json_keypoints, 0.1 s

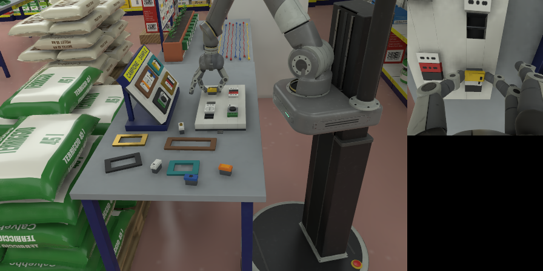R 333 -428 65, 4 1 -100, 97 -25 4, 40, tips 0 -33 175, 30 94 176, 0 30 178, -30 94 176. Base. Camera 567 1040 773, -10 -83 -55, -98 16 -7
{"arm": {"points": [327.6, -428.8, 184.6, 303.9, -420.1, 63.5, 361.7, -435.1, 65.9], "thumb": [0.0, -33.5, 175.4], "index": [30.3, 94.3, 176.1], "middle": [0.0, 29.6, 177.8], "ring": [-30.3, 94.1, 175.9]}, "base": [0.0, 0.0, 0.000]}

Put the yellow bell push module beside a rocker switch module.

{"arm": {"points": [329.5, -426.4, 182.8, 302.7, -419.4, 61.9, 364.1, -435.3, 64.0], "thumb": [0.0, -36.1, 175.4], "index": [30.3, 94.1, 176.2], "middle": [0.0, 32.1, 177.8], "ring": [-30.3, 94.2, 175.8]}}
